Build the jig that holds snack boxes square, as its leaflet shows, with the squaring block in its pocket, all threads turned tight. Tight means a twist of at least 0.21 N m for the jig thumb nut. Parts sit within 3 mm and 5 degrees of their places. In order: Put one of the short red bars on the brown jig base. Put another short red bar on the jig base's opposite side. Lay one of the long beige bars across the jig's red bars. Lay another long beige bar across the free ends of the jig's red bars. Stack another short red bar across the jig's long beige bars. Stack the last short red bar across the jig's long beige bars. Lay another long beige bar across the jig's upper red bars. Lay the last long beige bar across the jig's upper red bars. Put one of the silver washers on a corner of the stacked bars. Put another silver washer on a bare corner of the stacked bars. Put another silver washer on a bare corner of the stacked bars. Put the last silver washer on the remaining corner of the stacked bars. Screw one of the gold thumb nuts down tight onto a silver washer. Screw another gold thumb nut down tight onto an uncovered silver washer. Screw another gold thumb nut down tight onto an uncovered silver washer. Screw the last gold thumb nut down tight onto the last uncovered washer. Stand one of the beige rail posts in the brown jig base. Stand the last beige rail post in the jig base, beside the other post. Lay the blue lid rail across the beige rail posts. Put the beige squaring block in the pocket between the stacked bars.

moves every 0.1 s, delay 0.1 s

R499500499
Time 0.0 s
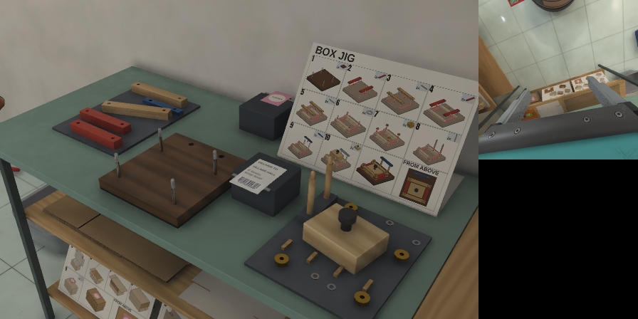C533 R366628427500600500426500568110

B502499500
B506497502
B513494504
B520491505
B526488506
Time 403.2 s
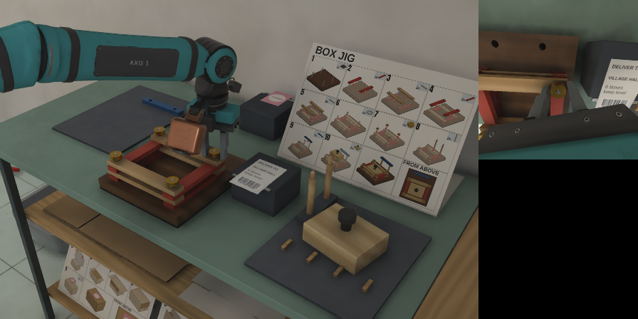C533 R484664507500600500594500465034

R499498499500474500500
R499499500500465500500
R499499500500462500500
R498499500500462500500
R498499499500463500500
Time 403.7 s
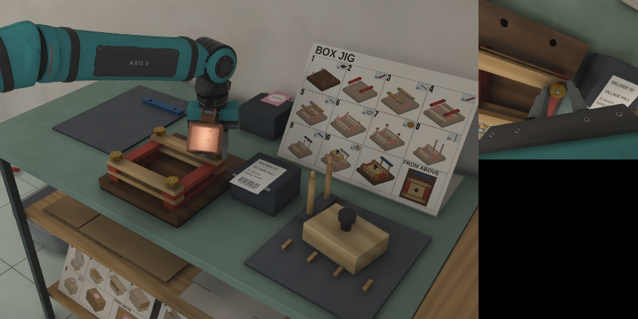C533 R484664507500600500600500507034

R499499499500462499500
R499499499500463499500
R499498500500474499500
R499498500500487500500
hold
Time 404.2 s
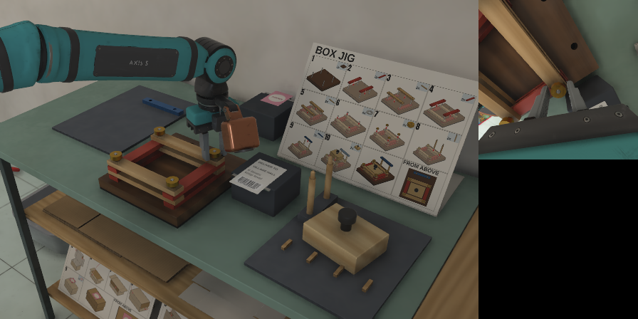C533 R483664506500600500584500554034

hold
hold
R499499499500500500466
hold
hold
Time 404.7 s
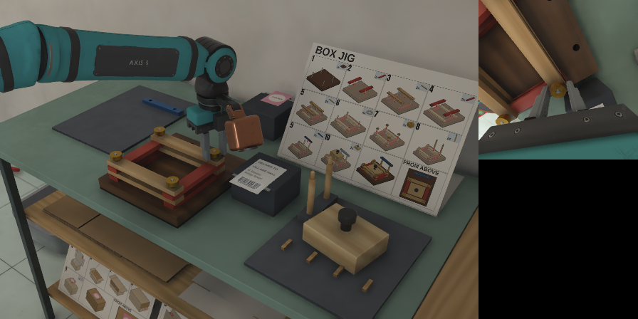C533 R483664506500600500583500556026

hold
R499499500500502499500
R499499500500507499500
R499499500500511500500
R499499500500513500500
R499499499500511500500
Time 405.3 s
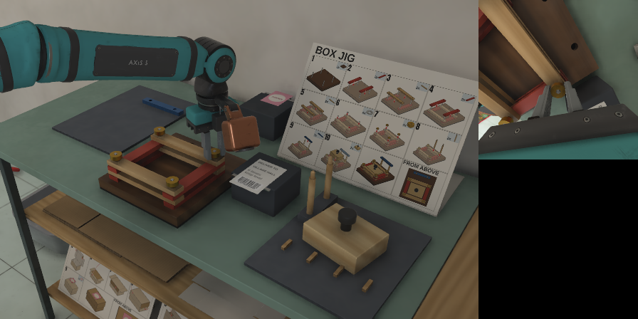C533 R483664506500600500588500548026

R499499499500507500500
R499499500500504500500
hold
hold
hold
R499499500500507500500
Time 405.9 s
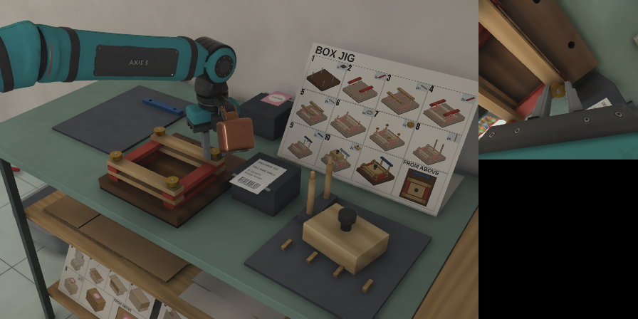C533 R483664506500600500591500542026

R499499500500513500500
R499499499500517500500
R499499499500518500500
R499499499500518500500
R499499500500517500500
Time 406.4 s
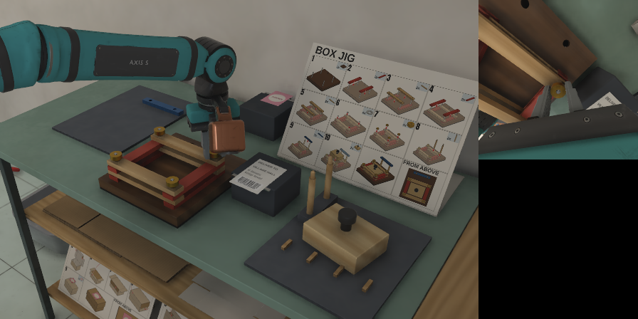C533 R483664506500600500597500524027

hold
R499498500500506500500
hold
hold
hold
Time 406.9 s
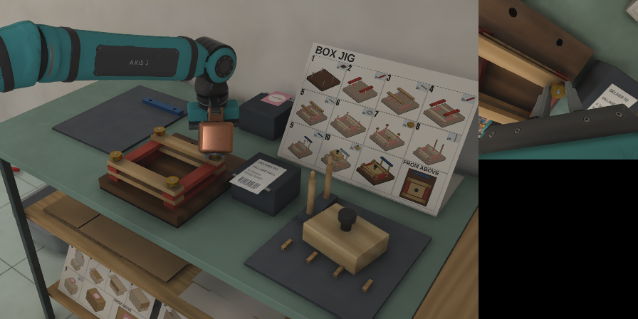C533 R483664507500600500599500511027

R499498499500506500500
R499498499500513500500
R499498499500517500500
R499499500500518500500
R499499500500518500500
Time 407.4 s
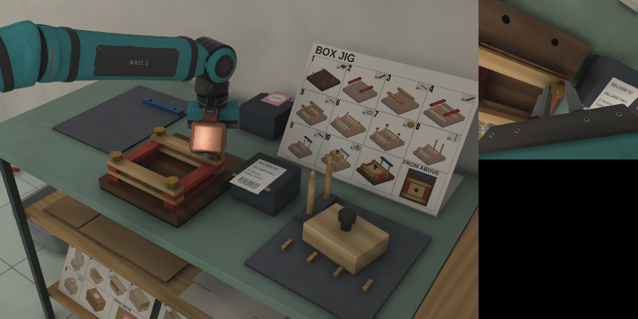C533 R483664506500600500600500494026

R499499500500519500500
R499499499500519500500
R499499499500518500500
R499499499500513500500
hold
